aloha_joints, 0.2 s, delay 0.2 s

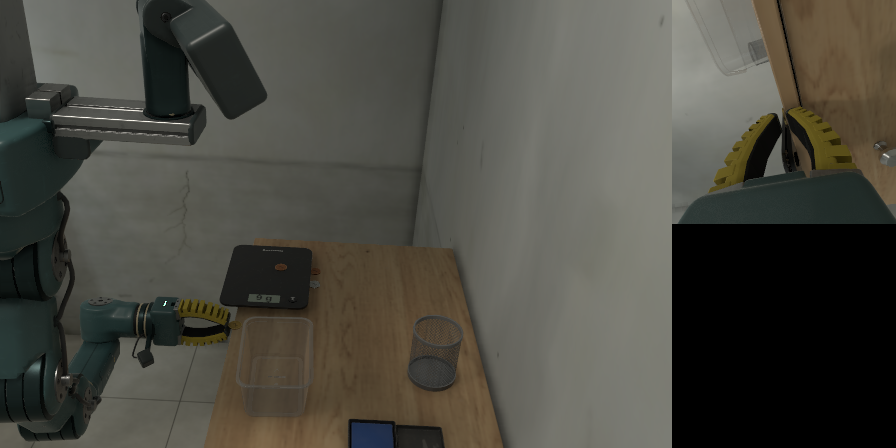R joints -99 -18 40 51 -88 -97 17, 183 332 2, 100 3 0, 0 0 -100, 11. Torso joints 237. Base. Camera 386 -644 775, -1 87 -49, 100 4 5
[-1.725, -0.310, 0.694, 0.890, -1.535, -1.692, 0.299, 0.12, 0.237, 0.000, 0.000, 0.000]

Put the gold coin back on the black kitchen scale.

[-1.702, -0.315, 0.696, 0.895, -1.541, -1.669, 0.296, 0.11, 0.237, 0.000, 0.000, 0.000]
